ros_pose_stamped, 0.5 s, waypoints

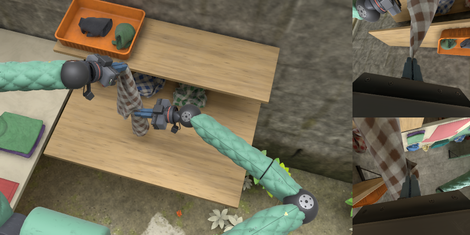R 660 26 315, -7 96 -26, -100 -8 0, 2. L 687 72 570, 69 -41 -59, 49 87 -2, 2. Base. Camera -19 -317 1705, 45 13 -89, 28 -96 1
right_pose: {position: {x: 0.6595, y: 0.0264, z: 0.3154}, orientation: {x: -0.583, y: 0.538, z: 0.446, w: 0.414}}
right_gripper: {position: 0.0021}
left_pose: {position: {x: 0.6874, y: 0.0721, z: 0.5704}, orientation: {x: 0.225, y: 0.864, z: -0.123, w: 0.434}}
left_gripper: {position: 0.0019}
base: {forward: 0.0000, left: 0.0000, turn_left: 0.000}

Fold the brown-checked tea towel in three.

right_pose: {position: {x: 0.6679, y: -0.0228, z: 0.3329}, orientation: {x: -0.607, y: 0.588, z: 0.382, w: 0.373}}
right_gripper: {position: 0.0027}
left_pose: {position: {x: 0.6894, y: 0.0781, z: 0.5605}, orientation: {x: 0.082, y: 0.910, z: -0.044, w: 0.405}}
left_gripper: {position: 0.0000}
